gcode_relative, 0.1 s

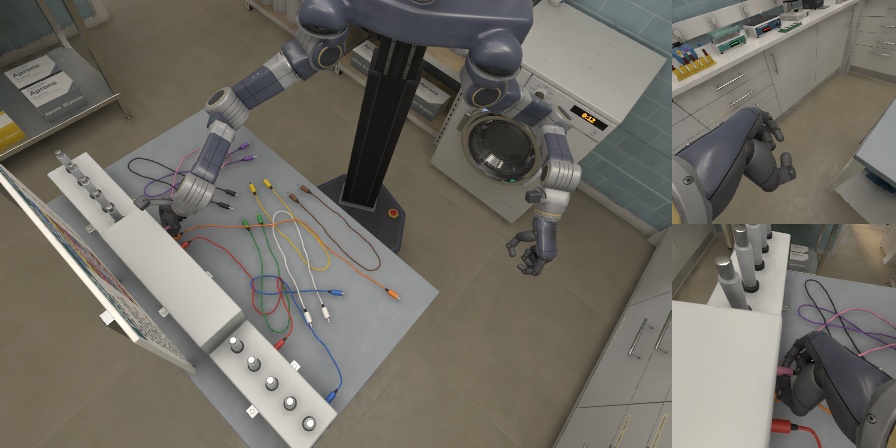R 553 -491 45, 46 -12 -88, -68 -68 -26, 1, tips 14 35 106, 19 57 108, 7 45 62, -10 43 56, -22 42 51. L 442 400 131, 24 -35 -90, -82 -57 0, 9, tips 17 -30 106, 18 -65 108, 7 -43 74, -10 -40 66, -21 -39 60. Base. Camera 920 -46 982, -48 -2 -88, -22 97 10

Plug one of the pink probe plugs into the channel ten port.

T1 G91 G1 X0.0 Y0.0 Z0.0 A0.0 B0.0 C0.0 S0.0
T1 M100 (thumb) -0.2 1.3 -1.0
T2 G91 G1 X0.0 Y0.0 Z0.0 A0.0 B0.0 C0.0 S9.5
